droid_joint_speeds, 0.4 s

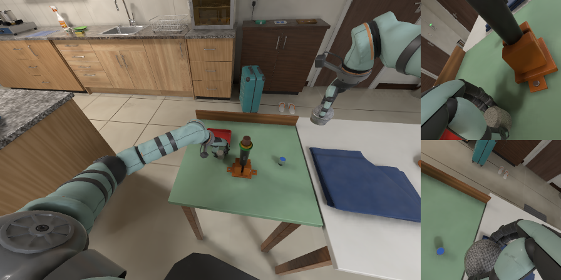R joints 110 36 -94 51 -105 94 -159, 633 -118 271, -40 9 -91, 89 -20 -41, 50, tips 14 7 105, 19 70 105, 3 70 105. L joints 42 45 -38 89 77 -64 10, 553 188 21, 0 0 -100, -74 67 0, 29, tips 13 -19 104, 18 -60 105, 3 -61 105. Torso joints 239. Base. Camera 141 34 584, 62 30 -73, 39 -92 -5

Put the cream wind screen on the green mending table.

[0.00, 0.00, 0.00, 0.00, 0.00, 0.00, 0.00, 0.56, 0.000, 0.000, 0.000, 0.000, 0.000, 0.000, 0.000, 0.000, 0.000, 0.00, 0.01, 0.00, 0.02, 0.00, -0.01, 0.02, 0.57, -0.001, 0.024, 0.003, 0.002, -0.015, 0.001, 0.000, -0.014, 0.001, 0.000, 0.000, 0.000, 0.000]
